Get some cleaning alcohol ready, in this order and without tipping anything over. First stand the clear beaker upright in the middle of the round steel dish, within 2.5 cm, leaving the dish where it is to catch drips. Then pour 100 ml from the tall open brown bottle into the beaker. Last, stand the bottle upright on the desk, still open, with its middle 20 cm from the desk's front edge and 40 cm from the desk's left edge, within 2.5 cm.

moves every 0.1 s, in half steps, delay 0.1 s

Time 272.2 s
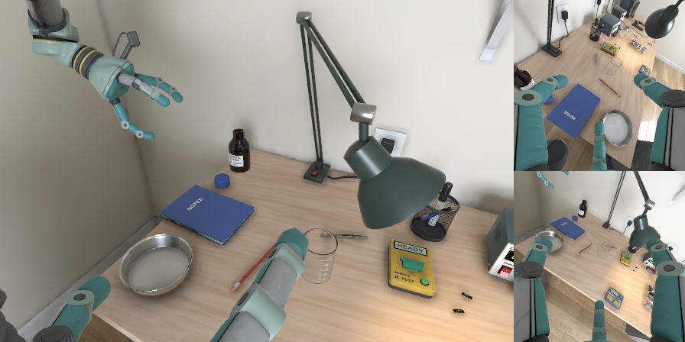C535 R493552270520544588596511473142t500418647i571541647m429541647e468578173 L456566390581556484531435430102t500564647i549472647m451472647e428485352

L616564442458478520500t500500499i507496499m493496499
L617564443460478522500e555552444
L617564443460478522500e557558445
L617564443460478522500i503498500m497498500e559570442
L617564443458478520500e553572453
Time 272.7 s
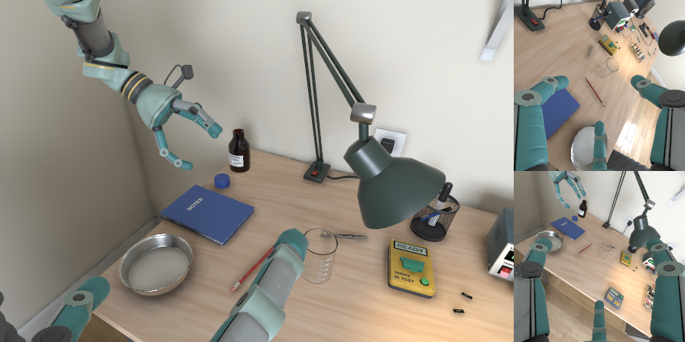C535 R493552270520544588596511473142t500418647i571541647m429541647e468578173 L478578379575562478549425455102t500560647i551471646m449471646e438493341

L617564443458478520500e553582450
L617564443457478522500e547584461
L617564443457478522500e542586467
L617564443457478522500e538592472
L613564445458478520500e533594481
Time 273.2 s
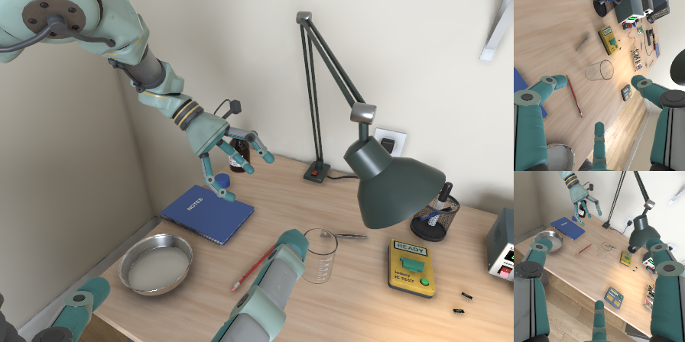C535 R493552270520544588596511473142t500418647i571541647m429541647e467578173 L500591369570566471564425483104t500560647i552470647m448470647e448507333

L609560447459478519500e531600481
L594552453466480517500
L574540462473484512500
L548526475483488509500e513556500
hold
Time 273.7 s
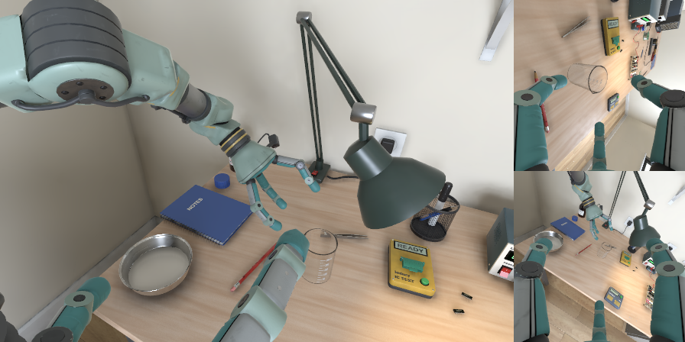C535 R493552270520544588596511473142t500418647i571541647m429541647e468578173 L520602359566566463573433510104t500560647i552470647m448470647e453523330

hold
hold
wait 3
L497498500
L496496502
hold
